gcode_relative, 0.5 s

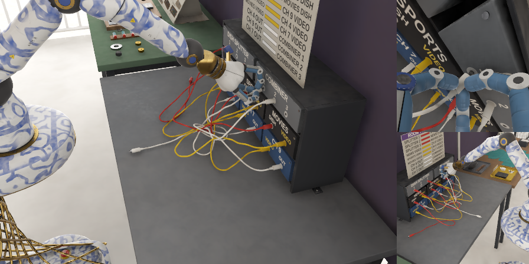R 766 -84 1033, 81 -1 -59, 29 -86 42, 10, tips 0 -15 132, 10 5 131, -12 7 133. Base. Camera 315 -970 1628, 23 76 -60, 96 -30 -1

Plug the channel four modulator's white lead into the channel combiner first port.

G91 G1 X3.7 Y-2.8 Z-2.0 A0.3 B-2.3 C-0.4 S0.0
M100 (thumb) 0.0 1.8 -0.3
M100 (index) -3.0 -2.4 -3.1
M100 (middle) 2.6 -0.3 -1.2
